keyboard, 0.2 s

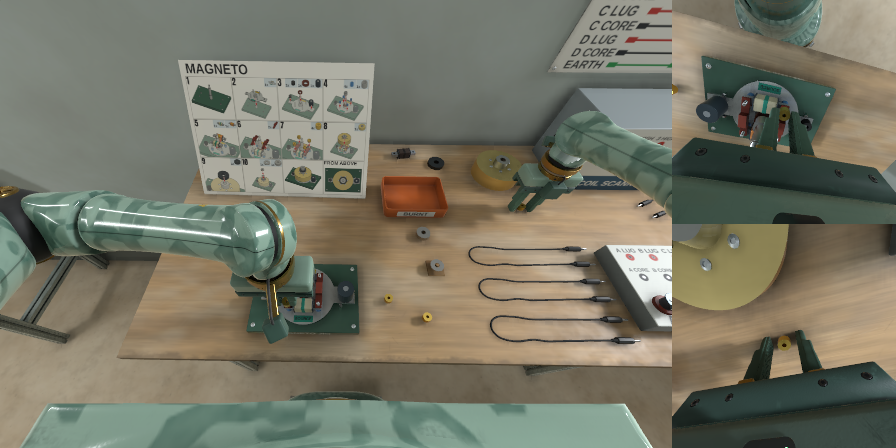R 463 526 422, 0 100 0, 100 0 -3, 33. L -89 465 165, 1 100 1, -100 1 1, 15. Base. Head 0 55. Camera 538, 0 82 57, 100 0 0

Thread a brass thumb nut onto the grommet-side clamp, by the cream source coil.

R> r8 L> f3 e1 x15
